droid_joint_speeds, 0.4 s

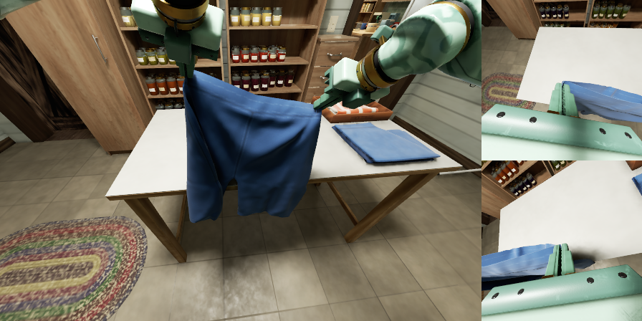R joints 121 62 -84 116 -124 85 37, 579 -251 261, 65 20 -74, 0 -96 -26, 3. L joints 132 15 -83 92 124 -132 -67, 575 64 350, 65 19 -74, -1 -97 -26, 3. Torso joints 218. Base. Head -6 43. Camera 203 -8 436, 73 -7 -68, -10 -100 0

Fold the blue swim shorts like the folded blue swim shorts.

[-0.02, -0.20, -0.12, -0.31, -0.10, 0.04, -0.23, 0.99, -0.36, 0.04, 0.11, -0.08, -0.41, 0.24, -0.15, 1.00, 0.000, 0.000, 0.000, 0.000, 0.00, 0.00]
